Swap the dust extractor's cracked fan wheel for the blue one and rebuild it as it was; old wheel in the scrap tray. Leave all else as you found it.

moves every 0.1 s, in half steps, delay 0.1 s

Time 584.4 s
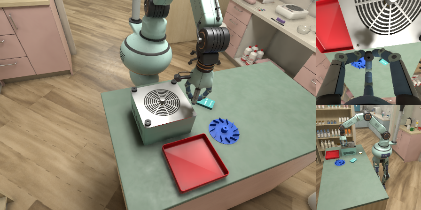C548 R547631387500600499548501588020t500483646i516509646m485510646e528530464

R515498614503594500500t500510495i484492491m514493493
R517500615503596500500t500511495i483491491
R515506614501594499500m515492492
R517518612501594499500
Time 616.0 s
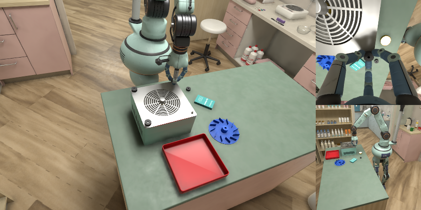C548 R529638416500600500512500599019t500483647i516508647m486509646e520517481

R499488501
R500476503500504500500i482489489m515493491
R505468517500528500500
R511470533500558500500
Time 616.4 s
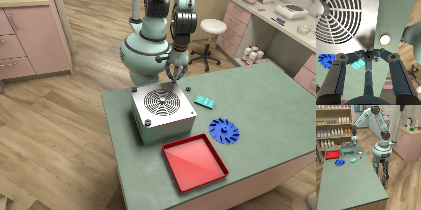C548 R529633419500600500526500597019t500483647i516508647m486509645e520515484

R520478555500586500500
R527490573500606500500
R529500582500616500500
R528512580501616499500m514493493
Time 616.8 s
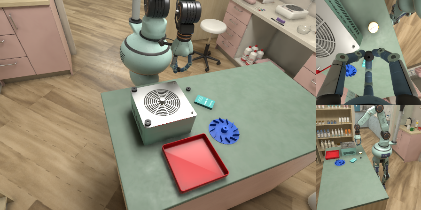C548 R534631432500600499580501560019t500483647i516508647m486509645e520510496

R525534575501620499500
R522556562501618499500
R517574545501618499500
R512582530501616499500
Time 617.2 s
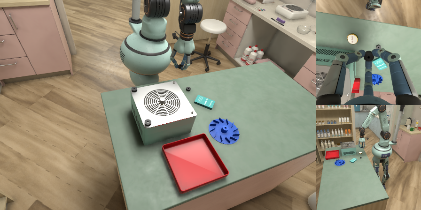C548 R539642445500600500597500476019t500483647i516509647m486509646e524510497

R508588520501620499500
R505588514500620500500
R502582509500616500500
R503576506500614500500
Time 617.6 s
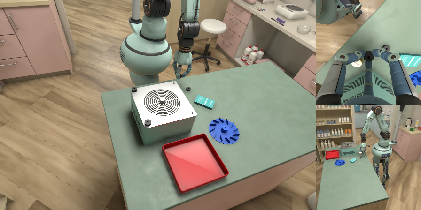C548 R540661449500600500543500410019t500483647i516509647m486509646e531518483

R501558501499596499500
R500542500499576499500
R500526500499542499500
R500518500t500510495i486491492m511494495
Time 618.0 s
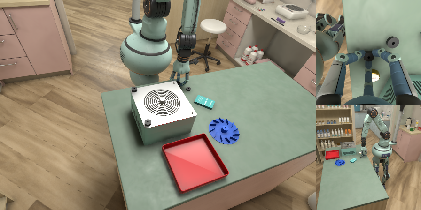C548 R540671449500600500489500401019t500483647i516509647m486509646e535525474

Rt500504499i495497498m504498499
Rt500499500i501501500m499501500
Rt500497500i503501500m498502500
Rt500495500i504502500m496502499
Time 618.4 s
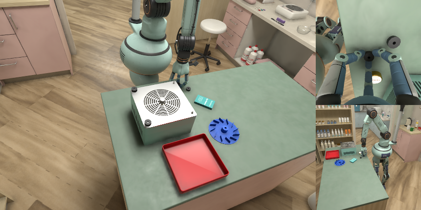C548 R540672449500600500488500401023t500481647i518510647m483510646e535525474

Rt500489500i508504500m491505500
Rt500489500i508505500m492504500
Rt500490500i508505500m496502501
Rt500493500
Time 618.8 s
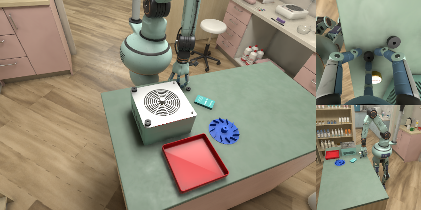C548 R540672449500600500488500401040t500471646i524514646m476514646e535525474

Rt500498500i500501500m501499500
Rt500508498i491495497m507496497
Rt500514496i484491494m513492494
Rt500515495i482490492m515491493
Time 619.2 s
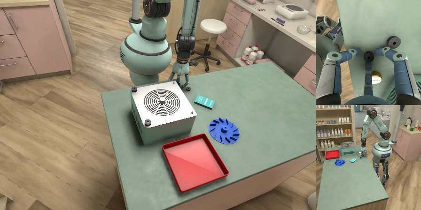C548 R540672449500600500489500401029t500476645i519511644m482511644e535525474

Rt500510497i488493495
Rt500493503i509505504m491506504
Rt500491504i511507505m489508505
Rt500490504i512507505m488508505
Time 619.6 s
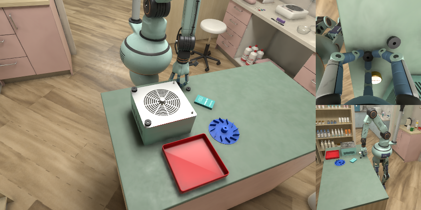C548 R540672449500600500489500401032t500475646i520512646m480512646e535525473

Rt500496502i505503502m495503502
Rt500499500
R500500500
R500490500i500500499
R500476500500504500500i499500499m501499499
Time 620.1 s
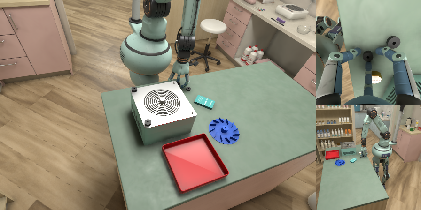C548 R540671449500600500489500401041t500472647i525514647m475514647e535525474

R499452499500522500500t500501500i499499499
R496430498501546501500
R490406493501572501500
R484388485500592500500t500501500
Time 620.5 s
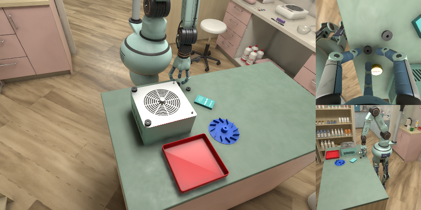C548 R540659449500600500465500406039t500473647i524514647m476513646e529516487

R473384476500600500500t500505498i495497498m505497498
R459390467501602501500t500502500i497499500m502499500
R445406452501602501500t500505498i494497498m505497498
R432422438500602500500t500500501i500500501m500500501
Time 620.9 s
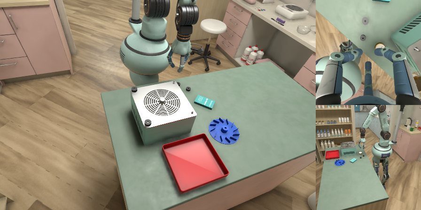C548 R531632441500600500407500464032t500476646i521512646m479512646e519508502

R419446427500602500500t500504499i496497499m505498499
R411466421501604501500t500498501i502501501m498501501
R410486417501602501500m499501501
R407498414500602503500
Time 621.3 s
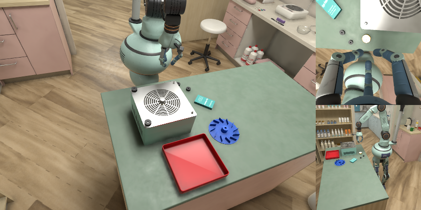C548 R515624427501600500404501529029t500477646i519511646m481511646e513509495

R404504414499604501500
R407506417499602501500
R408512418499602501500
R414520421499600501500
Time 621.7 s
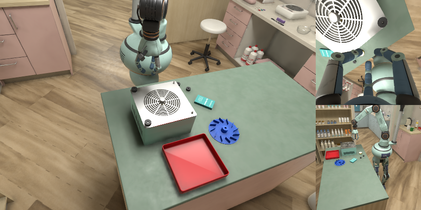C548 R495624409501600500452500588033t500476646i521512646m479512647e505516480

R444536448499576501500
R475546476499550501500
R493532493499524501500
hold
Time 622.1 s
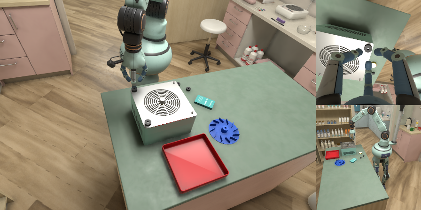C548 R485632400501600500500500600033t500476646i521512646m479512647e500521471

R500502500
R501502501500500500500
hold
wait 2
R500518500
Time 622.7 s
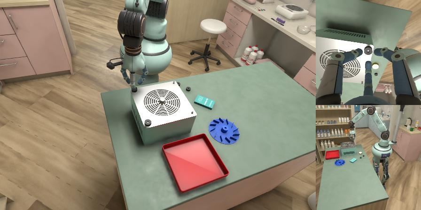C548 R485632400500600500501500600033t500476646i521512646m479512647e501521471

R501534501
R501536501
R501530499
R500518500
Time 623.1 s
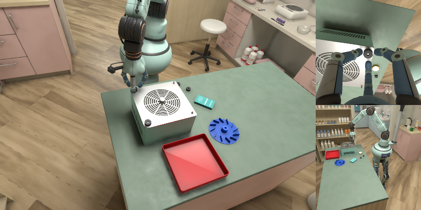C548 R485639400500600500501500600033t500476646i521512646m479512647e500524468

hold
hold
Rt500505500i496498500m504498500
hold
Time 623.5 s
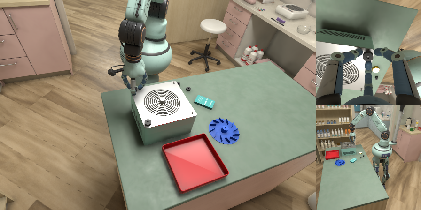C548 R485640400500600500501500600033t500476646i521512646m479512647e500524468

Rt500505500m504497500
Rt500505500i496498500m504497500
Rt500499500i496498500m504497500
Rt500499500m505498500
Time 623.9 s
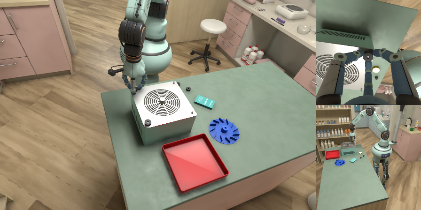C548 R485640400500600500501500600023t500480647i517510647m484509647e500524468

Rt500504498i497498498m504498498
Rt500510496i491495495m510495494
Rt500515494i485492492m515492491
Rt500514494i485491491m516491490
hold
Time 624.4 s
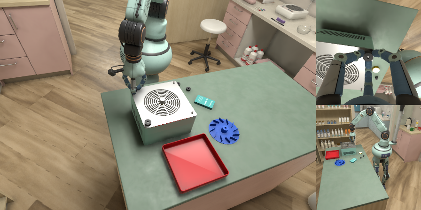C548 R485640400500600500501500600019t500482646i515509646m486509646e500524468

hold
R500498500500450500500i486491492m515491491
R500498500500400500500
R500498500500380500500
R500498500500380500500
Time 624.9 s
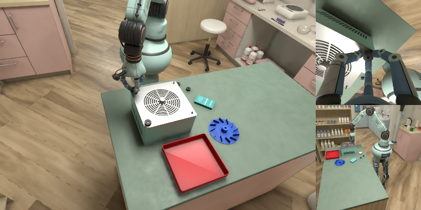C548 R485640400500600500446500584019t500482646i515510646m486509646e500524468

R501500499500380500500
R501500499500380500500
R500498500500380500500
R500498500500380500500
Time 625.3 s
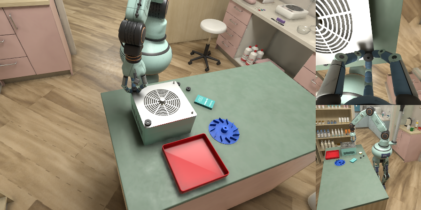C548 R485640400500600500401500510019t500482646i515510646m486509646e500524468

R501500501500380500500
R501498501500380500500
R503498500500380500500
R503500500500378500500
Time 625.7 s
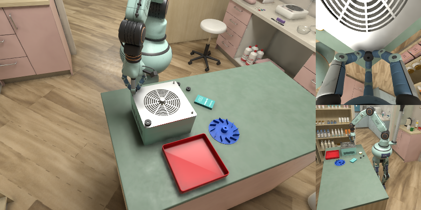C548 R485640400500600500437500422019t500483646i515510646m485509646e500524468

R501498501500378500500
R501498501501378501500
R501500501501380501500
R501498501500378500500
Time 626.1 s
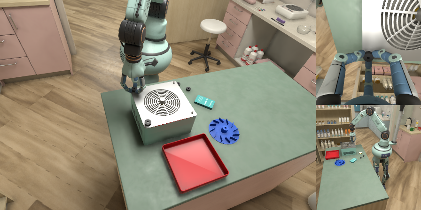C548 R485640400500600500522500402019t500483646i514510646m485509646e500524468

R501498501501378499500
R501500501500378500500
R501500501500380500500
R501498501500378500500
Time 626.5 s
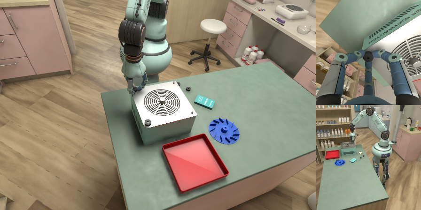C548 R485640400500600500585500447019t500483646i514510646m485509646e500524468

R501498501501380501500
R501498501501378501500
R501500501500380500500
R500500500500382500500t500510496i490492495m512494494
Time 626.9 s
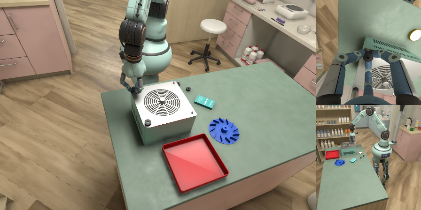C548 R485640400500600500594500533019t500482646i514510646m485509646e500524468

R500498500500378500500t500503498i497497498m504498498
R500498500500396500500t500499500i501501500m499500500
R500500500500480500500t500497500i502502500m497501500
R500500500500570500500t500495500i504502500m496502500
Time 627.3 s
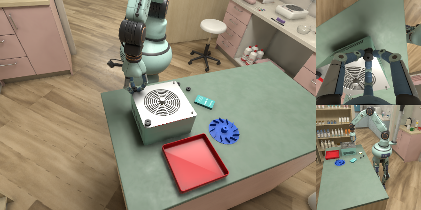C548 R485640400500600500566500575024t500480647i516511646m483510646e500524468

R500500500500612500500t500496500i503502500
R500500500500620500500i502501500
R500500500500622500500i501500500m498501500
R500500500500620500500t500499500i502500500m498501500
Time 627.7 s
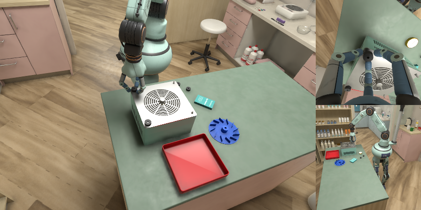C548 R485640400500600500600500508030t500476647i519513646m481511646e500524468

R500500500500622500500
R500500500500620500500
R500500500500622500500
R500500500500620500500
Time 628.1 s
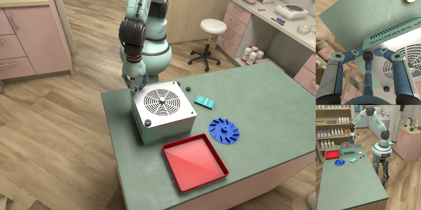C548 R485640400500600500567500426032t500476647i521513646m479512646e500524468

R500500500500618500500
R500500500500620500500
R500500500500620500500
R500500500499622501500
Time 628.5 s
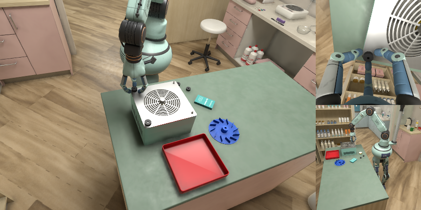C548 R485640400500600501486501401032t500476647i521513646m479512646e500524467

R500500500499622501500
R500500500499618499500
R499500501499620499500
R499500501500622500500
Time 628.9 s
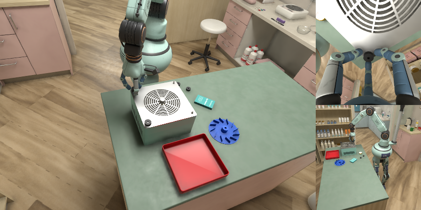C548 R485640400500600500414500449032t500476647i521513646m479512646e500524468

R500500500500622500500
R501500499500620500500
R500500500500620500500
R500500500500618500500
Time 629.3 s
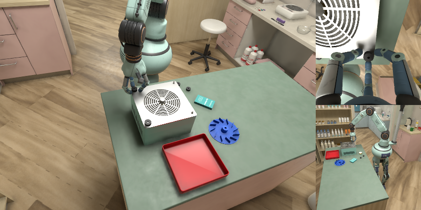C548 R485640400500600500407500537032t500476647i521513646m479512646e500524468

R500500500500618500500
R500500500499620501500t500505500i497498500m504498500
R500500500499620501500
R501500501500610500500t500505500
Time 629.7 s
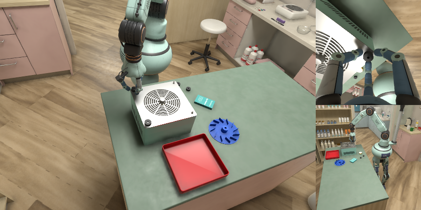C548 R485640400500600500471500596027t500479647i519512646m481511646e500524468

R500500500500570500500t500505500i497498500m504498500
R500500500t500501500i497498500m504498500
R500500500500504500500
Rt500502499i501500500m500499500
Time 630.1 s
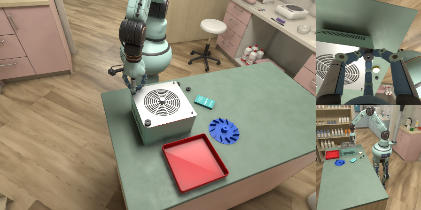C548 R485640400500600500502500600023t500480647i517510646m484510647e500524468

R500500500500492500500t500507497i495497497m506496497
R500500500500450500500t500512495i489493494m512493493
R500500500500404500500t500515493i484491491m516490490
R500500500500384500500m516491491
